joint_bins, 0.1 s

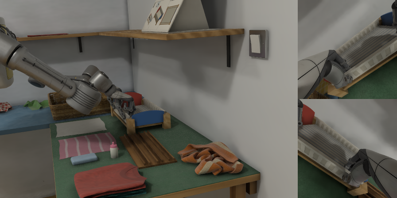R joints 50 18 -74 94 12 -83 86, 627 49 72, 5 0 -100, 100 0 5, 5, tips 17 38 134, 26 59 136, 8 60 135, -11 47 60. L joints 23 48 -44 110 17 -65 57, 629 279 72, 6 0 -100, -100 1 -6, 5, tips 16 -38 134, 26 -59 135, 7 -59 135, -11 -47 60. Torso joints 766. Base. Camera 253 -1503 517, 30 93 -22, 95 -32 -7

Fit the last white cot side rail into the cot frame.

128 128 128 128 128 128 128 0 128 122 131 129 131 129 129 132 130 128 128 128 128 128 128 129 128 127 128 0 130 134 130 128 125 129 128 125 129 128 128 128 128 128 128 128
